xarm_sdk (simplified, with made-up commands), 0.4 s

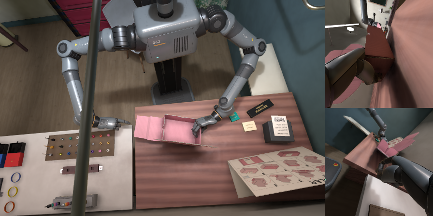R 357 -396 863, 7 24 -97, 31 92 25, 0, tips 35 77 95, 30 110 121, 6 40 65, -13 38 59. L 507 49 826, 56 -46 -69, 20 88 -43, 4, tips 12 -36 122, 24 -55 124, 6 -59 124, -14 -63 121. Base. Camera 692 -101 1858, -35 -2 -94, 22 97 -10
right.set_servo_cartesian([356.9, -395.9, 863.1, 165.6, -0.6, 161.3])
right.set_gripper_position(0)
right.move_thumb(35.4, 77.4, 94.5)
right.move_index(29.5, 110.3, 120.8)
right.move_middle(5.6, 40.4, 64.8)
right.move_ring(-13.0, 37.6, 59.0)
left.set_servo_cartesian([506.8, 49.1, 826.3, -148.3, 35.8, -172.8])
left.set_gripper_position(32)
left.move_thumb(12.4, -36.5, 121.7)
left.move_index(24.2, -54.5, 123.8)
left.move_middle(5.6, -58.5, 123.9)
left.move_ring(-14.0, -62.6, 120.8)
base.move(0.0, 0.0, 0.0)

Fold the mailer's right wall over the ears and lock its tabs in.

right.set_servo_cartesian([357.2, -395.8, 862.6, 165.6, -0.6, 161.3])
right.move_thumb(34.4, 65.4, 107.5)
right.move_index(29.5, 109.3, 121.8)
right.move_middle(5.6, 39.4, 72.8)
right.move_ring(-13.0, 36.6, 62.0)
left.set_servo_cartesian([506.9, 48.6, 824.5, -148.1, 35.6, -172.7])
left.set_gripper_position(0)
left.move_thumb(17.8, -59.4, 112.8)
left.move_index(23.1, -42.0, 118.4)
left.move_middle(5.6, -51.4, 120.8)
left.move_ring(-14.0, -59.5, 119.8)
